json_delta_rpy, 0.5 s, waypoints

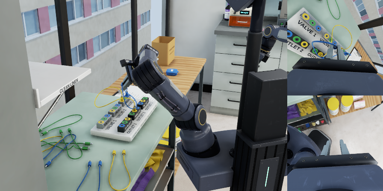R 331 -238 212, 26 26 -93, 71 -71 0, 30. L 353 421 191, 44 42 -79, 88 -1 48, 12. Base. Camera -1102 713 788, 89 -24 -40, -26 -97 -1

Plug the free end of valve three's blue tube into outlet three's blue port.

{"right": {"position": {"x": 0.0, "y": -0.1, "z": 0.0}}, "left": {"position": {"x": -20.6, "y": -66.3, "z": -24.7}, "rotation": {"roll": 10.6, "pitch": 16.8, "yaw": -27.9}, "grip": 0.00}, "base": {"forward": 0.1, "left": 0.0, "turn_left": 0.0}}
